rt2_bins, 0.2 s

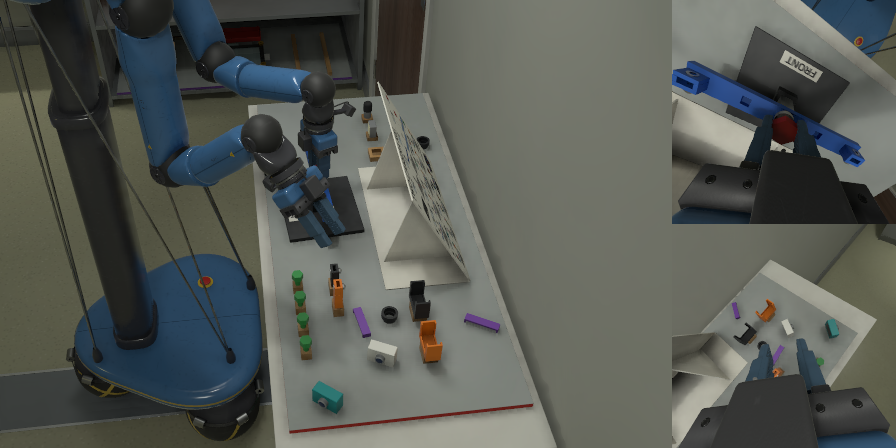R 393 -502 299, 50 -47 -73, -68 -73 0, 33. L 415 -128 142, 0 0 -100, -35 94 0, 30. Base. Camera 256 -1551 1348, 10 71 -70, 99 -13 0

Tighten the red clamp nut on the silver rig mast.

0 128 128 128 128 128 128 165 129 128 128 128 128 39 204 128 128 128
